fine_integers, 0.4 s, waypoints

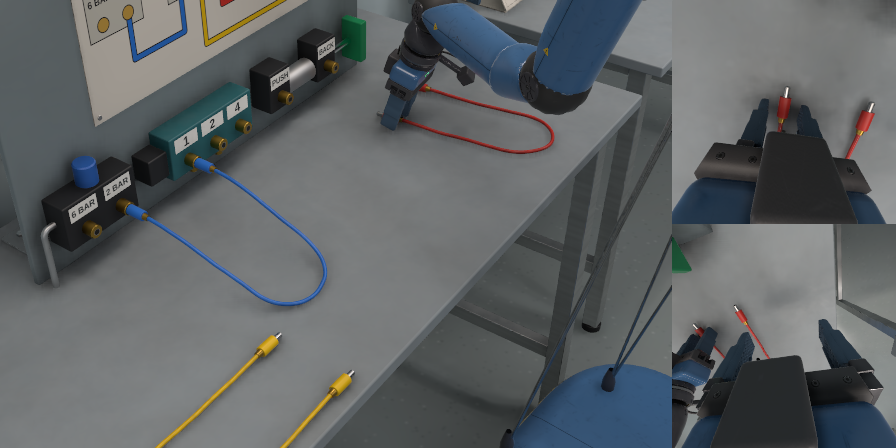R 579 -162 134, 8 0 -100, 0 -100 0, 94. L 552 55 16, 28 7 -96, 21 -98 -1, 43. Base. Camera -362 1274 955, 52 -60 -61, -76 -65 -1
57945,-16198,13434,-31386,-16,-1312,9400,55227,5506,1577,-30547,-3211,-4539,4252,0,0,0

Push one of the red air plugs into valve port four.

57946,-16138,13467,-31388,-17,-1312,9400,55227,5506,1577,-30541,-3318,-4584,252,48,17,-13
